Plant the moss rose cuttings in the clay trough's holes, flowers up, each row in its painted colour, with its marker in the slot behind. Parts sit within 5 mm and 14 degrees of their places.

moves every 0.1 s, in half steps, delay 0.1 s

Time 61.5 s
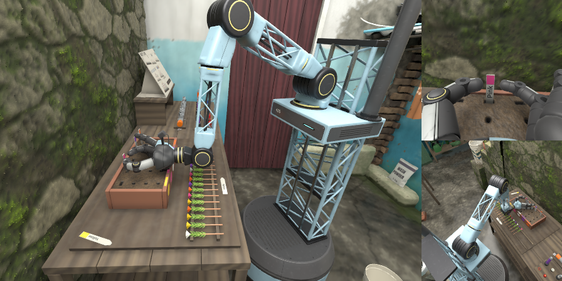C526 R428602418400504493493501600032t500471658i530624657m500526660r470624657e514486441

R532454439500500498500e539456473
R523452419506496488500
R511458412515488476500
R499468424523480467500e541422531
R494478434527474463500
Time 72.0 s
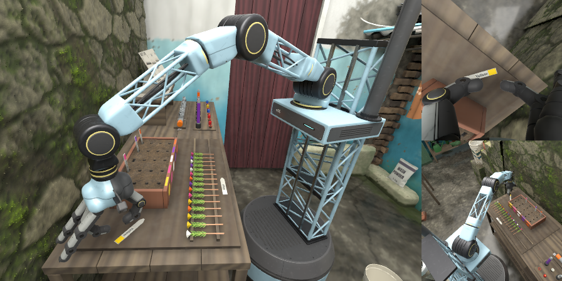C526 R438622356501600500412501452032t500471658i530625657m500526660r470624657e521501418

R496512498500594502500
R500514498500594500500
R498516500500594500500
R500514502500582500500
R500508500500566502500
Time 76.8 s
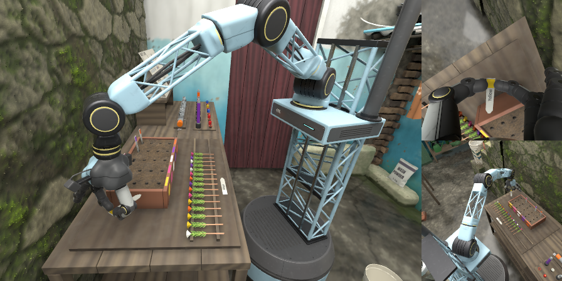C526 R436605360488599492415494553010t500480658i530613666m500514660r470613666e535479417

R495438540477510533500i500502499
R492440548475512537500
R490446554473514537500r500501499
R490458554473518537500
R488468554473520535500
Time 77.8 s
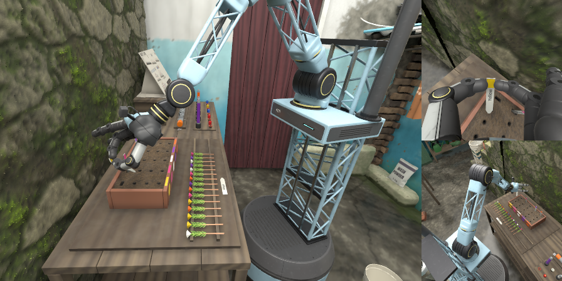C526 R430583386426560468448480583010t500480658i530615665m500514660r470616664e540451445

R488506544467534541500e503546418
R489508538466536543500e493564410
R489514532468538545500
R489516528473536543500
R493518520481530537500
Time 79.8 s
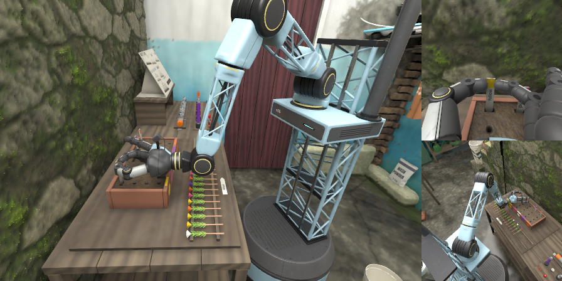C526 R426599399400504494494501600010t500480658i530615665m500514660r470616664e529487417

R500520500t500501500m500498499e498518490
R500510500m500499500
Rt500499500m500501500
hold
Rt500498500m500502500
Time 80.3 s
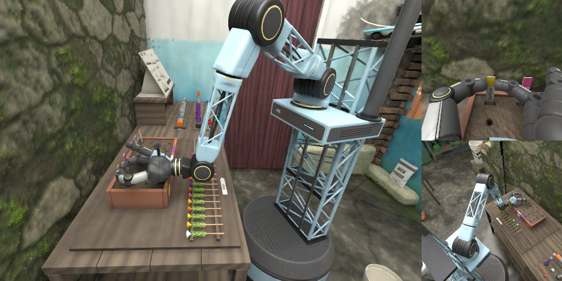C526 R426603399400504494494501600011t500480658i530615665m500514661r470616664e529490416

Rt500496500i500504497m500505500r500504497
Rt500493500i500507495m500508500r500506495
Rt500491500i500507494m500511499r500507494
Rt500494500i500505495m500508500r500505495
Ri500504496m500505500r500504497
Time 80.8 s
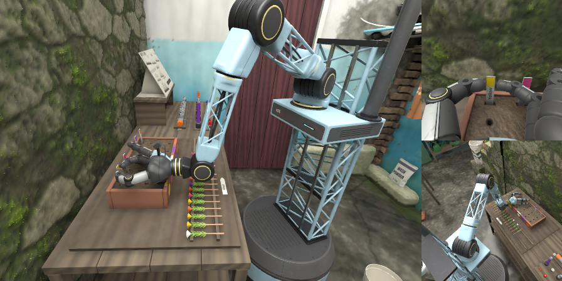C526 R426603399400504494494501600024t500474658i530620661m500522660r470621660e529490416

Rt500499500
Ri500505496
Ri500505496
Ri500505496
hold
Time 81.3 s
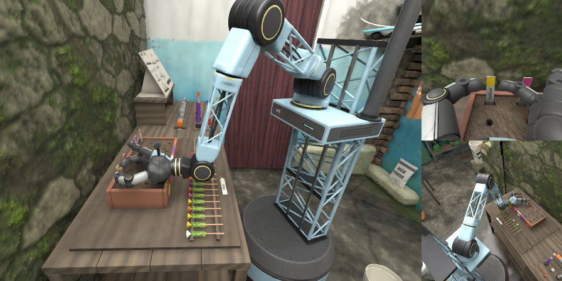C526 R426603399400504494494501600032t500471658i530622659m500526660r470624657e529490416

hold
R516496503
R538494505502500496500i500502498
R572490510511496484500
R595490517521490471500
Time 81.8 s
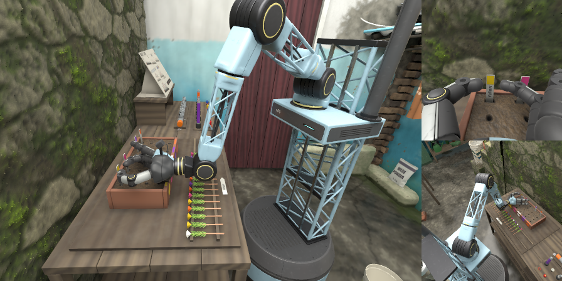C526 R432602400400506494494500600032t500471658i530623659m500526660r470624658e532484416

R603490522529486463500
R599496521533484457500e565390536
R599500521536480453500e569390544
R611500524538476451500e572392554
R621502526536472451500e574398559
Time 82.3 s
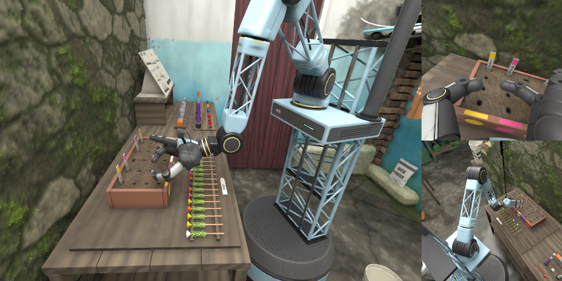C526 R459601405411543486475478594032t500471658i530623659m500526660r470624658e548457426

R627504528534470451500
R627506528534466453500
R627508526532464453500
R627510526530462453500
R627510526528460455500
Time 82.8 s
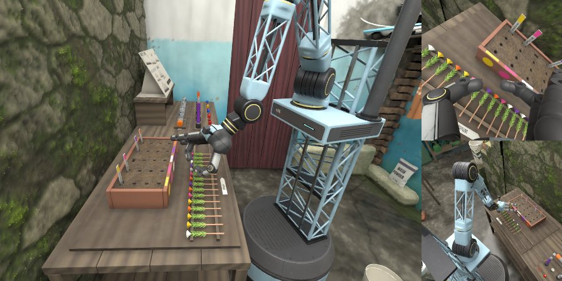C526 R492604412440578483439469573032t500471658i530623659m500526660r470624658e565438441

R627512526526458453500
R625516526526454451500
R619518526524450451500
R607520524520450451500
R595522519518450451500e453510526
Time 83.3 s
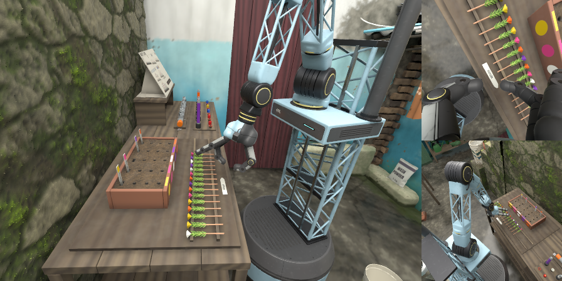C526 R526608418483598487407488535032t500471658i530623659m500526660r470624658e567432451

R582526515516448449500e436526512
R570528510514448448500e422540501
R548528510509458456500e426544496
R530524507505472468500e440538490
R514514502503486484500e464524493
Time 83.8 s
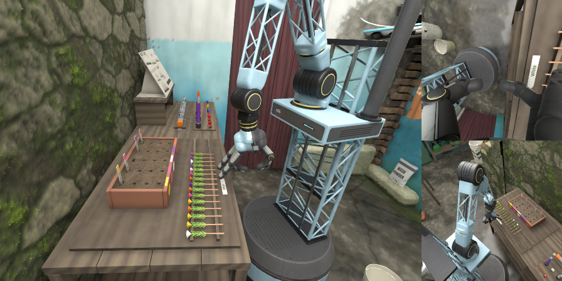C526 R545615422525597501403525495032t500471658i530623659m500526660r470624658e552440451

R504506500e484510497
Re496504500
hold
R500504500
R506522496500500498500
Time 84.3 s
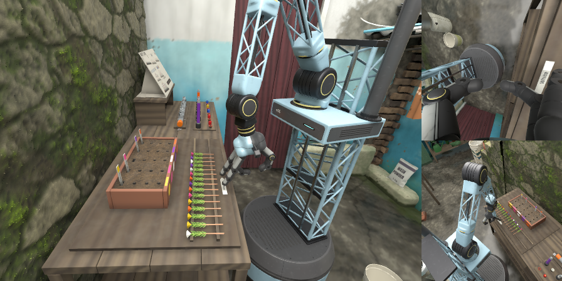C526 R546617422529596502405529492032t500471658i530623659m500526660r470624658e550442451

R510542490
R508544492
R504532498
R502516500
Ri500502498
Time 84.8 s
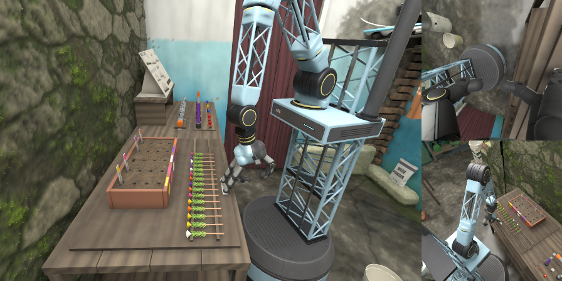C526 R548625421530595503405530492032t500471658i530623659m500526660r470624658e544448446

R500502500i500502498r500499501
hold
R500502500i500503497
R502502492r500499501
R503502482500498498500i500503496
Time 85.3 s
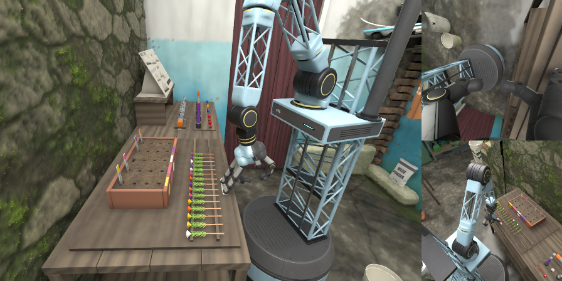C526 R548625420529596502405529492032t500471658i530623658m500526660r470624658e544448445

R503500468500494498500
R503500456500492498500i500503496
R504500446500490498500i500504495r500499500
R504502442500490498500r500499500
R504502442500490498500i500505494r500501498
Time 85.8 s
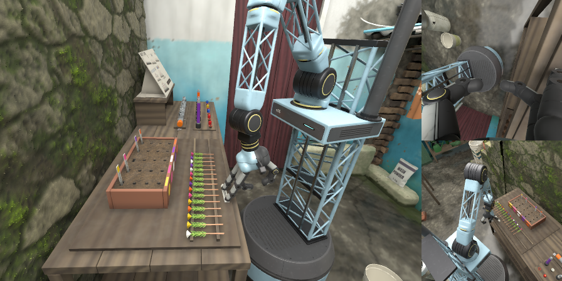C526 R548625410528596504405528486032t500471658i530622659m500526660r470622659e547449440

R504502444500490496500i500505494r500503496
R504502442500490496500i500505493r500505494
R504502442500490498500i500505493r500505494
R504502442500488496500i500505493r500505493
R502502442500488496500i500506492r500505493
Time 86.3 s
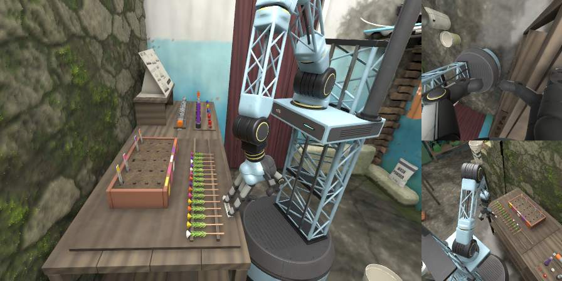C526 R549625394528596507407528477032t500471658i530623658m500526660r470622660e551453429

R502502446500490498500i500507491r500505493
R504502448500492498500i500508490r500506492
R503500460500494496500i500505492r500506491
R501500476498494496500i500505493r500507491
R500500490498496498500i500499501r500503494
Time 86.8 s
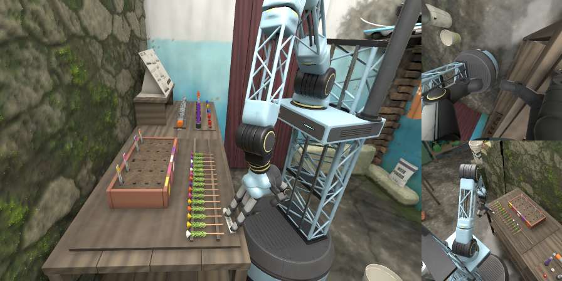C526 R550625383528596509409529471032t500471658i530627655m500526660r470625656e552456423

Ri500499500r500504493
Ri500497503r500505493
Ri500497502r500506492
R500502500i500497502r500506491
R500502498i500498501r500502498
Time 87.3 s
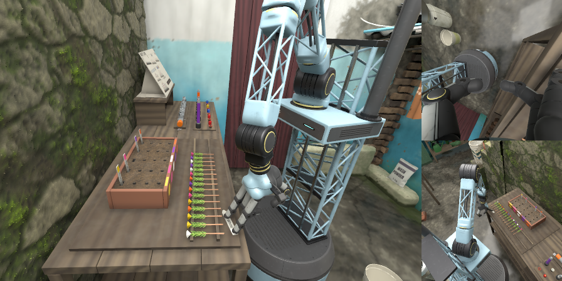C526 R550625382528596508409529470032t500471658i530622660m500526660r470627655e552456424

R500502494i500497502r500499501
R500502490502498498500i500506494r500498502
R499502484i500508492r500501499
R499504480502496496500i500509491r500502498
R495504476i500508492r500502498
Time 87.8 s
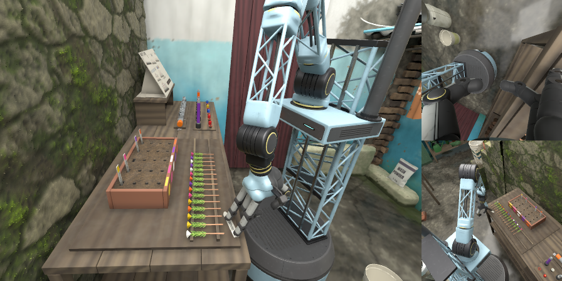C526 R549625379527596509409529469032t500471658i530622659m500526660r470624658e553457422

R495502476502496498500i500506493
R497502480502496498500i500506493
R498500486500496498500i500500498
R500490494i500500497
R498480496t500502500i500503496m500498500
